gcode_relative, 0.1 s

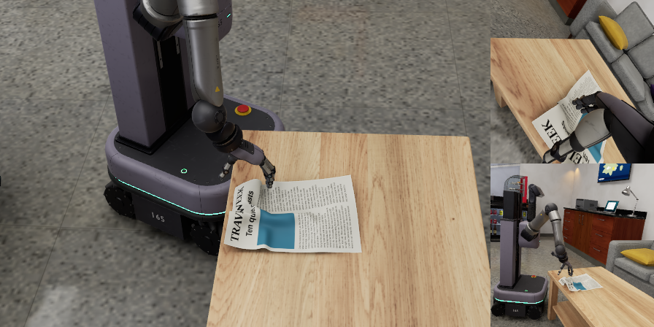R 373 -308 496, -16 -8 -98, 80 57 -18, 81, tips 13 -10 103, 17 89 104, 3 90 105, -11 90 102. Camera 1108 -1379 1699, -42 61 -67, 85 53 -5

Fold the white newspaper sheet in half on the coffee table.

G91 G1 X-2.6 Y1.8 Z-6.0 A-0.6 B1.5 C-0.2 S80.6
